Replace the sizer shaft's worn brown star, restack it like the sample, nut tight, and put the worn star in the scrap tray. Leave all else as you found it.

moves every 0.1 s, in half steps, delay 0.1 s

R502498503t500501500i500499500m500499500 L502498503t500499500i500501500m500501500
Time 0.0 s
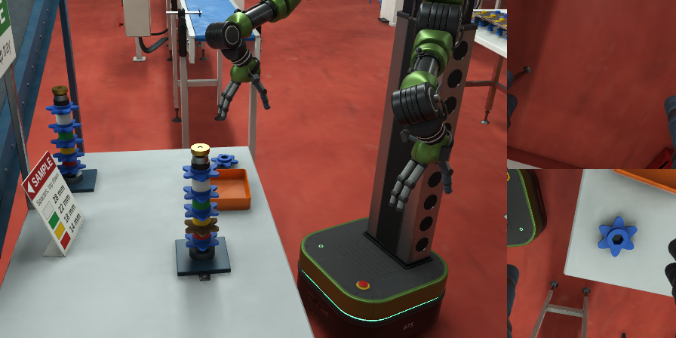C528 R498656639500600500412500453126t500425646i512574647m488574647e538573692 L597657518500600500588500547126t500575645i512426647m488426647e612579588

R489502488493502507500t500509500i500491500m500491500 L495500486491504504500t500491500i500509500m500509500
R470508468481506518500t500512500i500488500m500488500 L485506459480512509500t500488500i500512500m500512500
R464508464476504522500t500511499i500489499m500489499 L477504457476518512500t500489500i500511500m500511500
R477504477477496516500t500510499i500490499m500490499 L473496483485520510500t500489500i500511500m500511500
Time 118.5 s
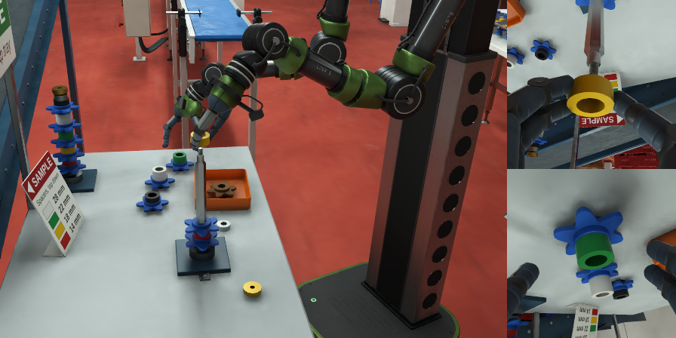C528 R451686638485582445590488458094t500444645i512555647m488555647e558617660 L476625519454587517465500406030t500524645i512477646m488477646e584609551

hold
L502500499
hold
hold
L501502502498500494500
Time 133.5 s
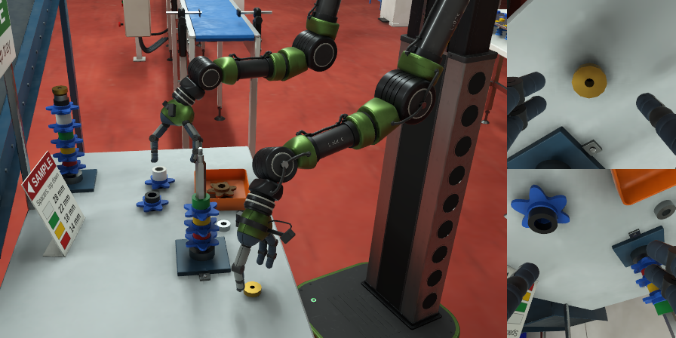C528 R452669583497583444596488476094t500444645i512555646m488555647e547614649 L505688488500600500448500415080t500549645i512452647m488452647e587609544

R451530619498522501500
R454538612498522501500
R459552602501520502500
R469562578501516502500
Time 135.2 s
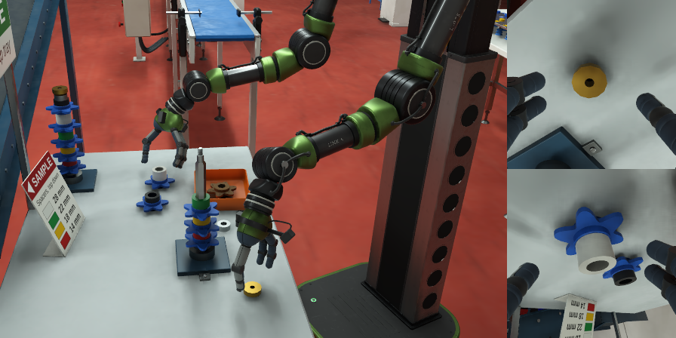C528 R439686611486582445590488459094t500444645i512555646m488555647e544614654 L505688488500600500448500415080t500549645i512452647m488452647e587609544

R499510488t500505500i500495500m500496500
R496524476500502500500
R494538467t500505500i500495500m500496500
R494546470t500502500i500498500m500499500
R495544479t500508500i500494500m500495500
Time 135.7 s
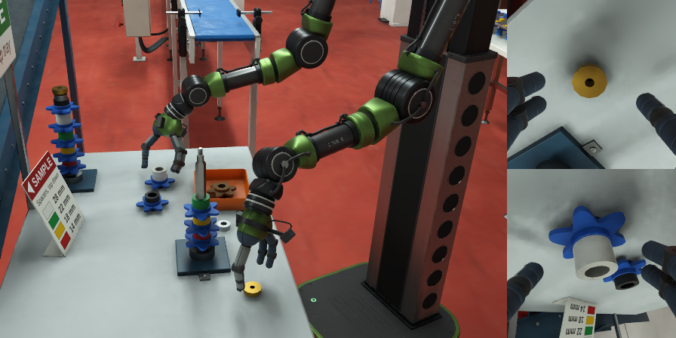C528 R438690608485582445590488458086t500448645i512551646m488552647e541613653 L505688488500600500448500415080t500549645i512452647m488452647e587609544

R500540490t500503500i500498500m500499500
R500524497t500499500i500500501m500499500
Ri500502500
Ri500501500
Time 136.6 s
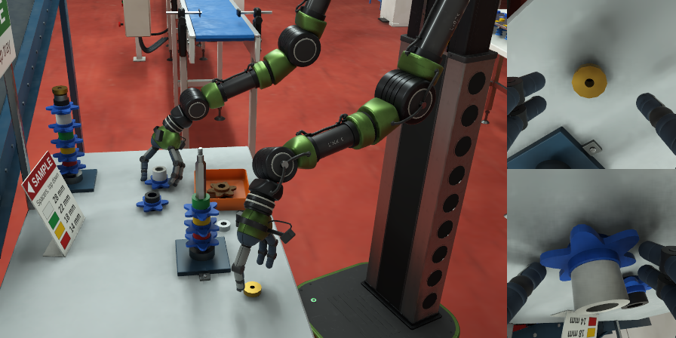C528 R437698605485582445590488458073t500455645i512545647m488545647e536612651 L505688488500600500448500415080t500549645i512452647m488452647e587609544

R503498500t500512500i500488500m500488500
Rt500512500i500488500m500488500
Rt500511500i500488500m500488500
Rt500503499i500497499m500499499
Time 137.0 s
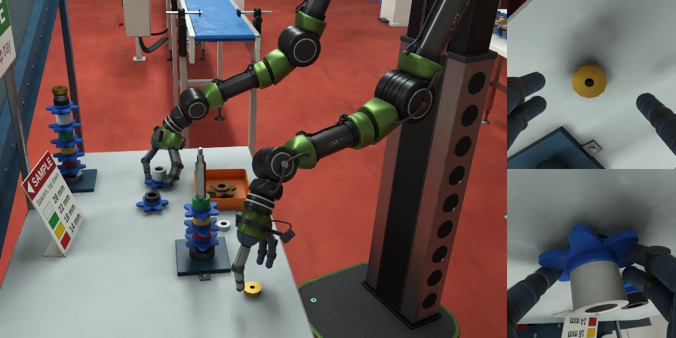C528 R438698605485582445590488458051t500466646i512535647m488533647e536612651 L505688488500600500448500415080t500549645i512452647m488452647e587609544

Rt500508498i500491498m500498499
Rt500515495i500485496m500494497
Rt500516496i500484497m500492498
R501490502t500517496i500481496m500491498
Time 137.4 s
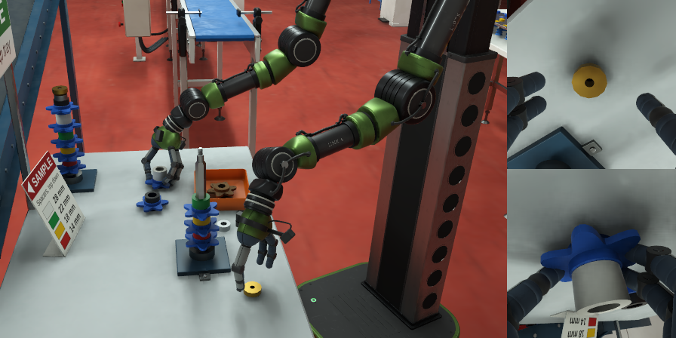C528 R438698605485582445590488458046t500469645i512536647m488528646e536612651 L505688488500600500448500415080t500549645i512452647m488452647e587609544

R501474502t500516496i500480496
R502450499
R502422496
R510402483
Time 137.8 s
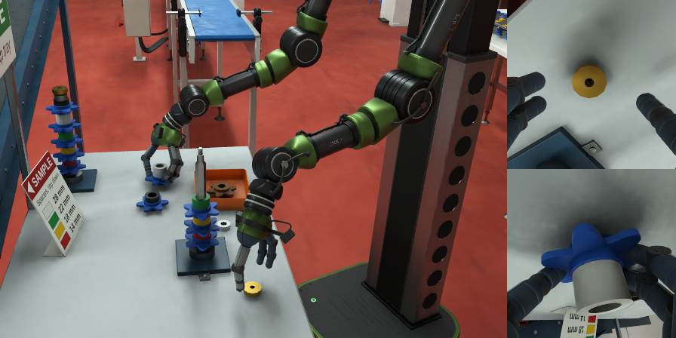C528 R437694605485582445590488458045t500470645i512536647m488527645e538612651 L505688488500600500448500415080t500549645i512452647m488452647e587609544

R518390466500494500500
R527392445500490500500
R533398426500486500500
R538408415499484498500
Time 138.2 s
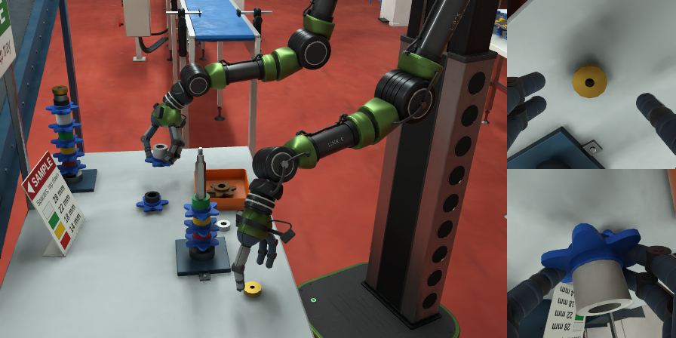C528 R440676600486582445591489460045t500470645i512536647m488527645e544614652 L505688488500600500448500415080t500549645i512452647m488452647e587609544

R539410409499484498500
R539410409497484500500
R539410409498484501500
R540412411500482500500
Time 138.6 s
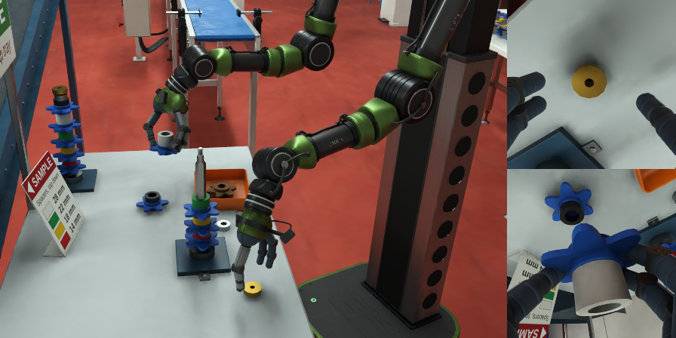C528 R447658582492582444595488470045t500470645i512536647m488527645e545614648 L505689488500600500448500415080t500549645i512452647m488452647e587609544

R540412411500482500500
R539410409499482498500
R539410409499484498500
R539412409499484498500
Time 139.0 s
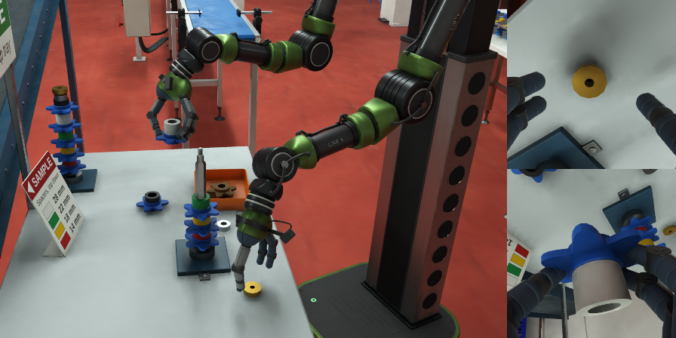C528 R453645568497582444597488479045t500470645i512536647m488527645e543612644 L505688488500600500448500415080t500549645i512452647m488452647e587609544

R540414411500484500500
R542420407500484500500
R545430400498482501500
R547448392498482501500
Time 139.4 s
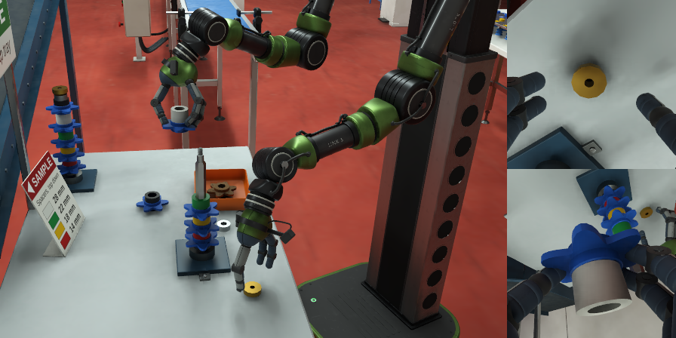C528 R460630552503583444599488488045t500470645i512536647m488527645e538609635 L505689488500600500448500415080t500549645i512452647m488452647e587609544

R550468387500482500500
R548484391499486498500
R543494404499488498500
R535500424
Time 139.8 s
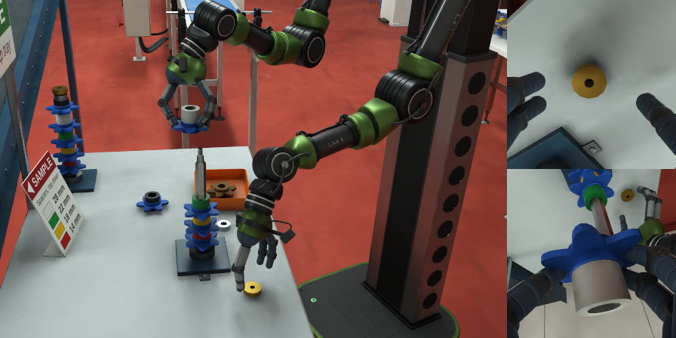C528 R470623530510582444599488499045t500470645i512536647m488527645e535603622 L505689488500600500448500415080t500549645i512452647m488452647e587609544

R527504445498496501500
R519504465498498501500
R512502482
hold
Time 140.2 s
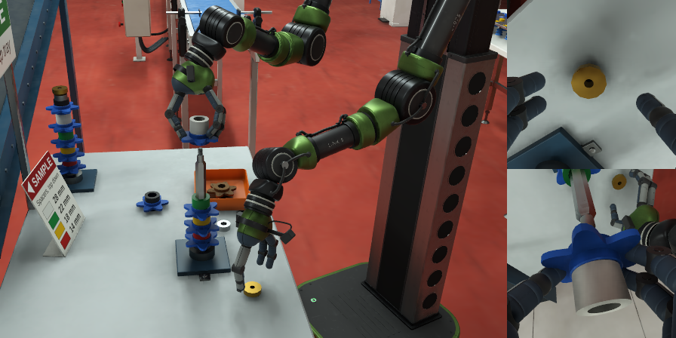C528 R474624520511582444599488502045t500470645i512536647m488527645e535601618 L505689488500600500448500415080t500549645i512452647m488452647e587609544

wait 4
R501498504
hold
R501498504
R501498504
hold
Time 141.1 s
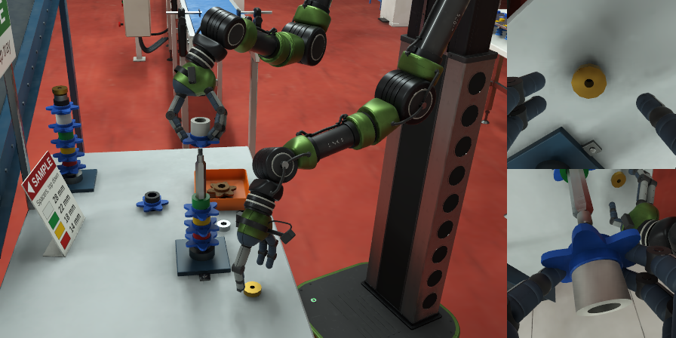C528 R474624519511582444599488502045t500470645i512536647m488527645e535601618 L505689488500600500448500415080t500549645i512452647m488452647e587609544

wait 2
R501502502502500499500
R500506500504498499500
R500520500504498499500
R501532502
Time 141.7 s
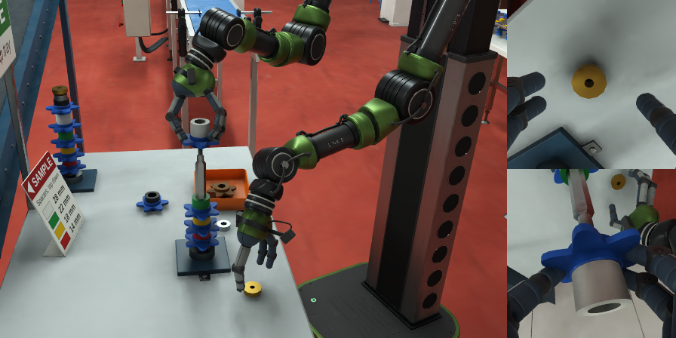C528 R474626519512583446599488503045t500470645i512536647m488527645e535601617 L505689488500600500448500415080t500549645i512452647m488452647e587609544

R501542504
R501544504
R501544504
R502544503
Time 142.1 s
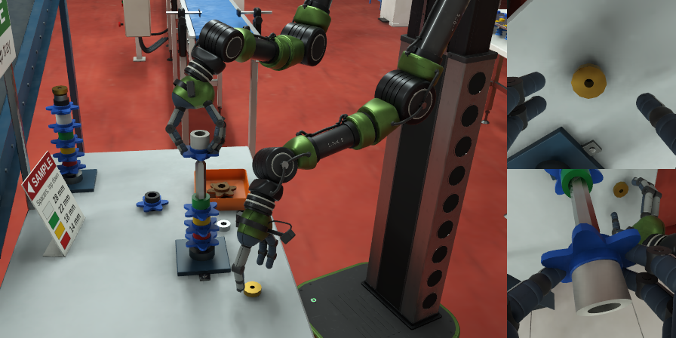C528 R474633519512583446599488503045t500470645i512536647m488527645e536601618 L505689488500600500448500415080t500549645i512452647m488452647e587609544

R501544502
R501546502
R501552502
R502558503
